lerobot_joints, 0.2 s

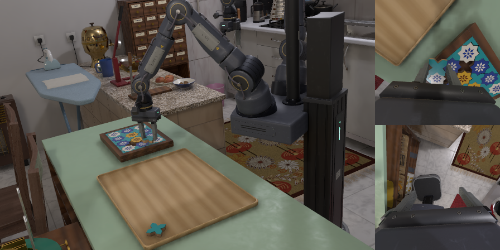R joints -4 9 11 102 -22 76 21, 397 -203 317, 0 0 -100, 0 -100 0, 110. L joints 5 37 -38 102 9 36 66, 398 432 74, 0 0 -100, 95 30 0, 44. Torso joints 531. Base. Camera -731 1443 694, 62 -69 -36, -77 -63 -11
{"right_j1.pos": -4.1, "right_j2.pos": 9.0, "right_j3.pos": 10.7, "right_j4.pos": 101.7, "right_j5.pos": -21.8, "right_j6.pos": 75.8, "right_j7.pos": 21.3, "right_grip.pos": 100, "left_j1.pos": 5.0, "left_j2.pos": 36.6, "left_j3.pos": -38.1, "left_j4.pos": 102.4, "left_j5.pos": 9.0, "left_j6.pos": 35.6, "left_j7.pos": 65.8, "left_grip.pos": 40, "t1.pos": 531.4, "forward.pos": 0.0, "left.pos": 0.0, "turn_left.pos": 0.0}

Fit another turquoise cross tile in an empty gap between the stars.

{"right_j1.pos": -4.1, "right_j2.pos": 9.0, "right_j3.pos": 10.7, "right_j4.pos": 101.7, "right_j5.pos": -21.7, "right_j6.pos": 75.8, "right_j7.pos": 21.3, "right_grip.pos": 100, "left_j1.pos": 0.7, "left_j2.pos": 40.8, "left_j3.pos": -38.5, "left_j4.pos": 97.9, "left_j5.pos": 11.0, "left_j6.pos": 38.0, "left_j7.pos": 73.0, "left_grip.pos": 36, "t1.pos": 531.4, "forward.pos": 0.0, "left.pos": 0.0, "turn_left.pos": 0.0}
